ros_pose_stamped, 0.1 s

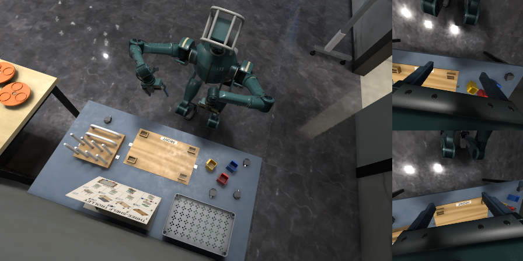R 432 -219 918, -10 29 -95, -23 92 31, 110. L 404 100 883, 0 0 -100, 0 100 0, 110. Base. Camera 1029 169 1949, -42 -7 -91, -39 92 10
right_pose: {position: {x: 0.4319, y: -0.2187, z: 0.9181}, orientation: {x: 0.121, y: -0.980, z: -0.151, w: 0.035}}
right_gripper: {position: 0.1100}
left_pose: {position: {x: 0.4045, y: 0.0998, z: 0.8826}, orientation: {x: 0.000, y: 1.000, z: 0.000, w: 0.000}}
left_gripper: {position: 0.1100}
base: {forward: 0.0000, left: 0.0000, turn_left: 0.000}

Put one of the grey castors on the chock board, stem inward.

right_pose: {position: {x: 0.4319, y: -0.2186, z: 0.9181}, orientation: {x: 0.121, y: -0.980, z: -0.152, w: 0.034}}
left_pose: {position: {x: 0.4046, y: 0.0998, z: 0.8827}, orientation: {x: -0.001, y: 1.000, z: 0.000, w: 0.000}}
base: {forward: 0.0067, left: -0.0010, turn_left: 0.002}
